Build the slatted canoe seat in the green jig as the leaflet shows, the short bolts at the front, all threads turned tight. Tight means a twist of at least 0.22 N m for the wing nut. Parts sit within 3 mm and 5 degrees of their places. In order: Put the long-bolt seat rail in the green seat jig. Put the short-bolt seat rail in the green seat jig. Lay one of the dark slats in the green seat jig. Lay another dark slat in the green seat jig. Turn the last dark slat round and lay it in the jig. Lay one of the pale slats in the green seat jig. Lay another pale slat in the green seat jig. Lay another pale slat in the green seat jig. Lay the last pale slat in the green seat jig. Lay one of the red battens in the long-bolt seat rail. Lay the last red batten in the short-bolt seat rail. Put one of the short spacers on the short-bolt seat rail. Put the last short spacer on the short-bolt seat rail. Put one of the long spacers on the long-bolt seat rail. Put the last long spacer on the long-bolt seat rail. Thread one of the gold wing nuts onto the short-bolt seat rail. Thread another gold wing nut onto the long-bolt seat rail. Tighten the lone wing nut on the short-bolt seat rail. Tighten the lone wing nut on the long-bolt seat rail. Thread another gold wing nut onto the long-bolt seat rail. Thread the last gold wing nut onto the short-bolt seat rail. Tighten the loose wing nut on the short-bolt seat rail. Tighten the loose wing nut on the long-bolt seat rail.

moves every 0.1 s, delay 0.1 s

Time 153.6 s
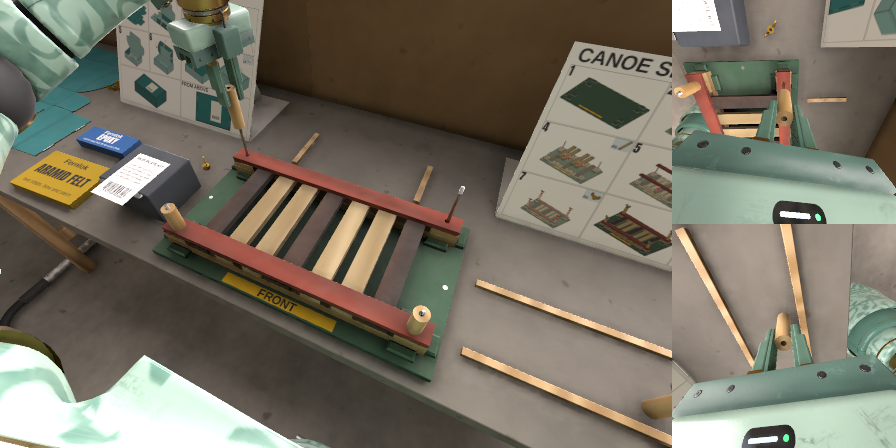C552 R604606266500600500456499410020e632552199 L454574377500600501562499578020e410540324 E525552

hold
hold
hold
L499499500
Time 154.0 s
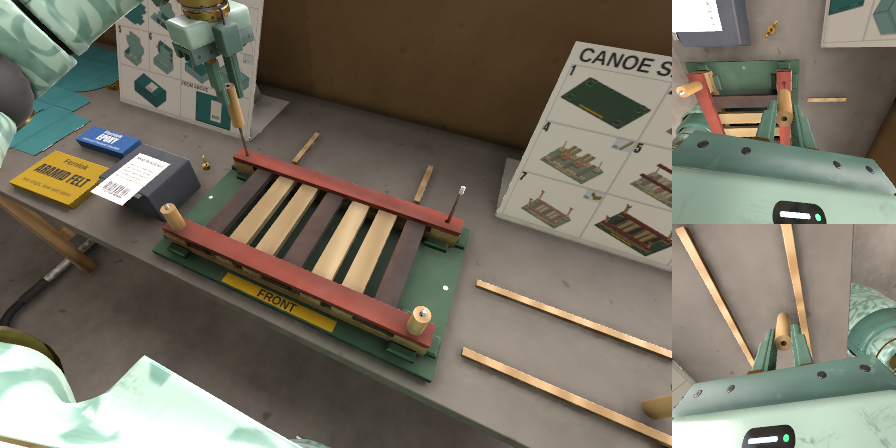C552 R604606266500600500456499410020e632551199 L455573376500600501562499578020e410540324 E525552

hold
hold
L500499499
L501500499
L501502499
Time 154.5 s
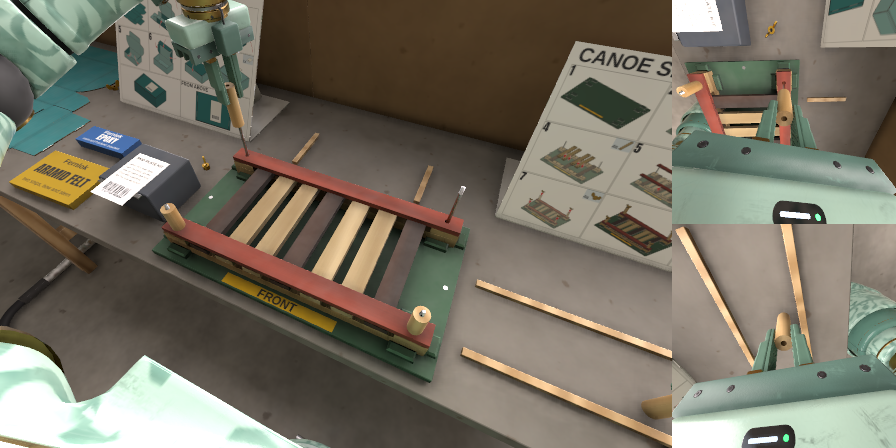C552 R604606266500600499456499410020e632551199 L455573376500600501562499578020e410540324 E525552

L500504499
L500504499
L500504499
hold
